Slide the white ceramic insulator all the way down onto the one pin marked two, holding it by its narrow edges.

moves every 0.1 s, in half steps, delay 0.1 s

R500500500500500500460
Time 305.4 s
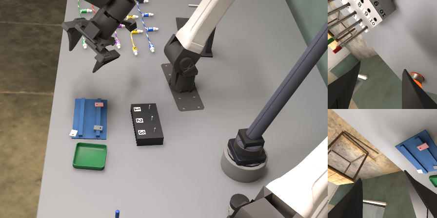C542 R473683495447583483577539449075 L516684346433574504548547425075

R502502492498504497460
R503504483494510495460
R506504469490520490482
R506502459488528486500
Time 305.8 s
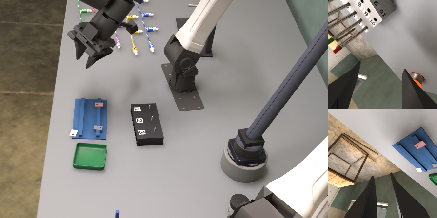C542 R473684493448584483575535444027 L516684346433574504548547425075

R505502451486532483500
R506504448486534483500
R507506449489534483500
R508508451489534483500
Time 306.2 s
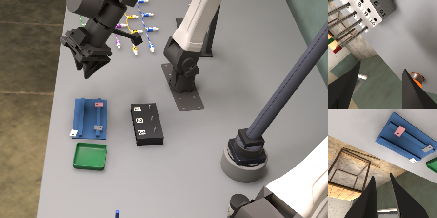C542 R475684483455588486564521426027 L516684346433574504548547425075

R506510452490536485500
R505512451492538484500
R505516451493538486500
R505518451493538486500
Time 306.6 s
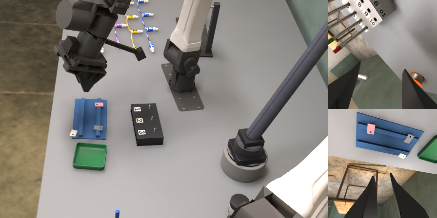C542 R476687473462592490545509411027 L516684346433574504548547425075

R506520455494538487500
R504522456495538489500
R503528459498538489500
R505534461498538489500
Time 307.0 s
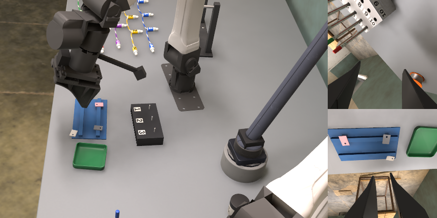C542 R477691464467594495521502402027 L516684346433574504548547425075

R506538467498538489500
R505536472497536492500
R500532478499530496500
R498526482501524497500
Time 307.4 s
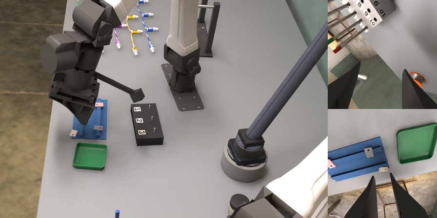C542 R479698458473596501496500400027 L516684346433574504548547425075

R497518488500516500500
hold
hold
hold
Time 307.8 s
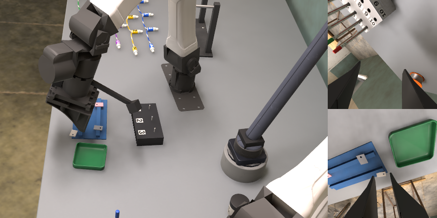C542 R478701457474597503487500401027 L516684346433574504548547425075

R483510507503504501500
R466520514504506502500
R461526514504506502500
R466526514504506502500
R477518509
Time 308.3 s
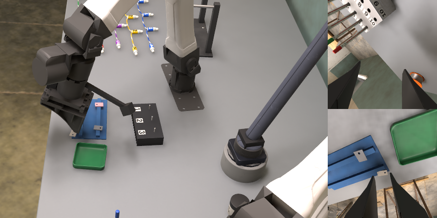C542 R474704459474596506484502401027 L516684346433574504548547425075

hold
hold
hold
R497506495
R499512491
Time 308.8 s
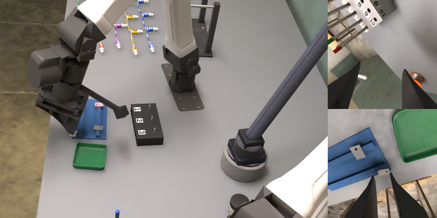C542 R472706460474596507483503402027 L516684346433574504548547425075

R498516494
R501514494
R502512496500500500500
hold
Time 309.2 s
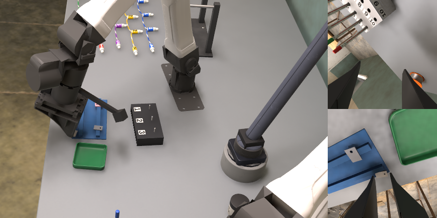C542 R472708458473596507483502402027 L516684346433574504548547425075

hold
R499506503500500500496
hold
R500506500500500500496
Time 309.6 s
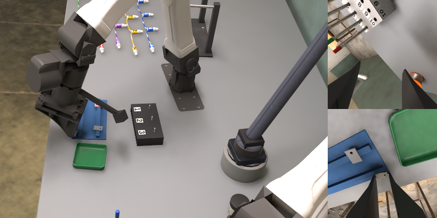C542 R472708459473596507483502402023 L516684346433574504548547425075

hold
R501506497500500500496
hold
R497506499500502500496
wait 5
R499492498
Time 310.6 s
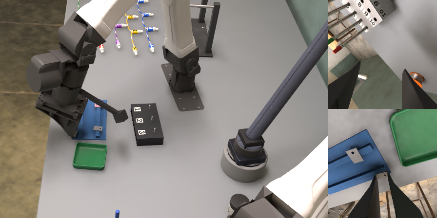C542 R472708459473596507483502402019 L516684346433574504548547425075

R502478499500500500500
R507462503500496500500
R517450508498492501500
R547442509498486501500
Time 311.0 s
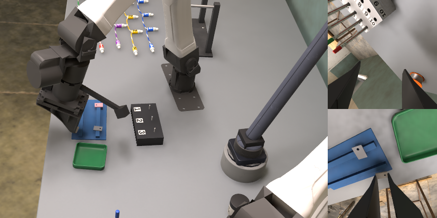C542 R473704459474596507484503401019 L516684346433574504548547425075

R578444512498480501500
R599460517500478500500
R605476526502478499500
R609486532501478497500
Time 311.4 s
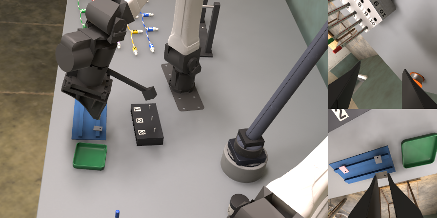C542 R487694462472596503497502400019 L516684346433574504548547425075

R611492536501480497500
R605498533502482499500
R595506530502482499500
R576510526502486499500
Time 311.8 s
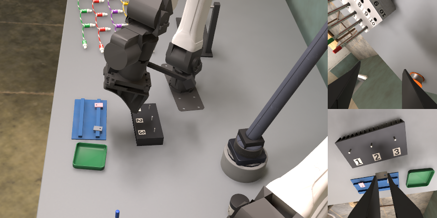C542 R508693468473596499511502401019 L516684346433574504548547425075

R556512522503490501500
R531508513503494501500
hold
hold
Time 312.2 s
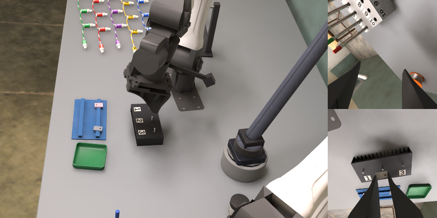C542 R517695471473596498518503402019 L516684346433574504548547425075

R495506506499500503500
R490514507496500505500
R489518505493500505500
R488518503493500505500
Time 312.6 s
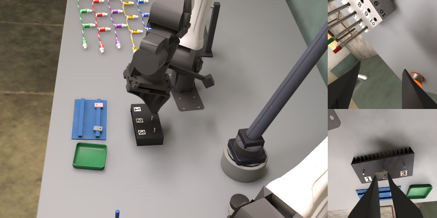C542 R516697471472596496518501402019 L516684346433574504548547425075

R491512501
hold
hold
hold
R499500498498504501500
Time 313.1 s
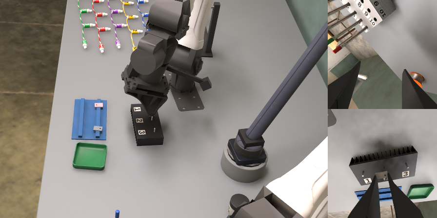C542 R515698472471595494518500402019 L516684346433574504548547425075

R501500497497508499500
R500500500497508499500
hold
hold
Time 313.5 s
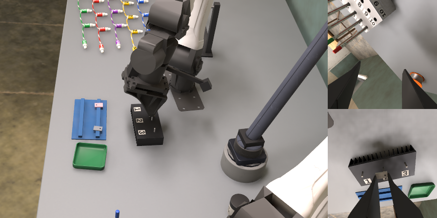C542 R515698471471595494514498401019 L516684346433574504548547425075

R501502502500502500500
R504504502500504500500
R502504503
hold
R500500500500502500500
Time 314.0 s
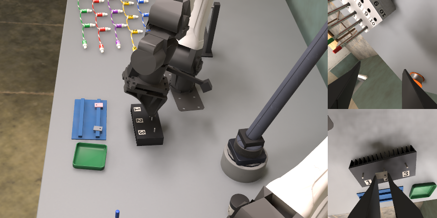C542 R516699472471595494513498401019 L516684346433574504548547425075

R500500500
hold
hold
hold
R497500499500504500500
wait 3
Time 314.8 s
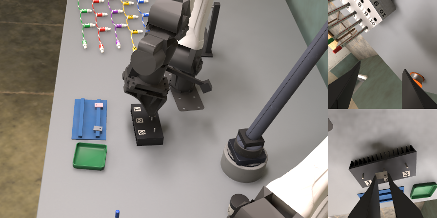C542 R516699472471596495511498401019 L516684346433574504548547425075

R501506502504500499500
R502510503508500497500
hold
R499506503
hold
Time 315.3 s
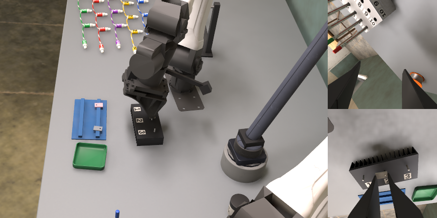C542 R516700472472596498511501401019 L516684346433574504548547425075

hold
R500508500
R500512500501500502500
R498514501
R498512501
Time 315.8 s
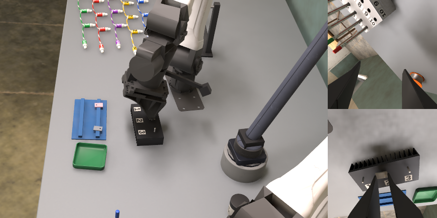C542 R516702472472596498511501401019 L516684346433574504548547425075

R500508500501498502500
hold
R498504501501500502500
hold
R500504500501500502510
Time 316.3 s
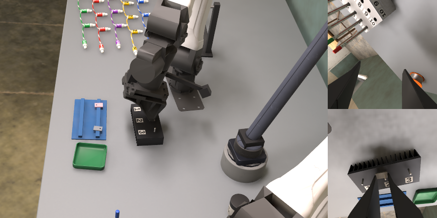C542 R516702472471596498511501401019 L516684346433574504548547425075

hold
hold
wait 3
R499490503
R499474503500500500500
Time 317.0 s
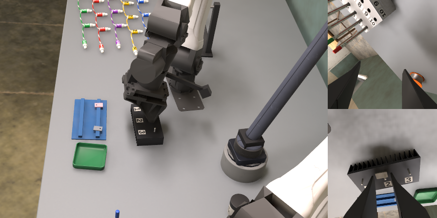C542 R516702472471596498511501401029 L516684346433574504548547425075

R498464501492498498500
R498462497483498497500
R499458498475496495500
R502450499469496494500
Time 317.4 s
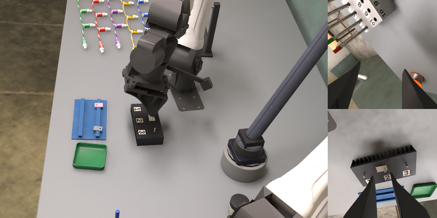C542 R516697472473596494512497401029 L516684346433574504548547425075

R506444501468494493500
R507446503467494491500
R508456504473496492500
R506468505481498496500
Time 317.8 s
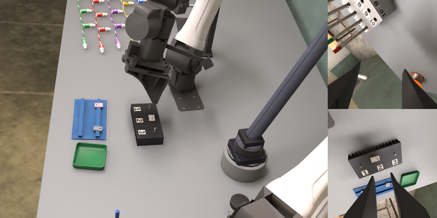C542 R516687472479594473515475404029 L516684346433574504548547425075

R504480502489498498500
hold
hold
hold
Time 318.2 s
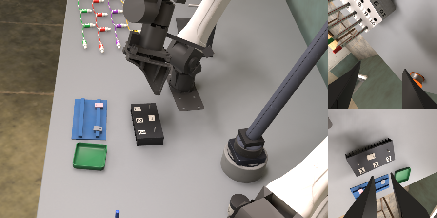C542 R517683472481591464515467407029 L516684346433574504548547425075

hold
hold
hold
hold
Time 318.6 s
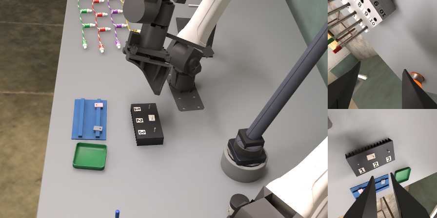C542 R517684472481591464515467407029 L516684346433574504548547425075

hold
hold
hold
hold
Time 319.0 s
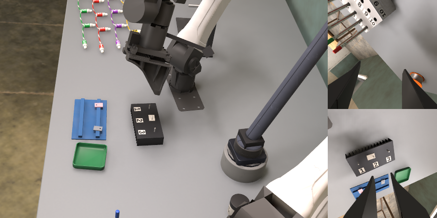C542 R517684472481591464515467407029 L516684346433574504548547425075

done
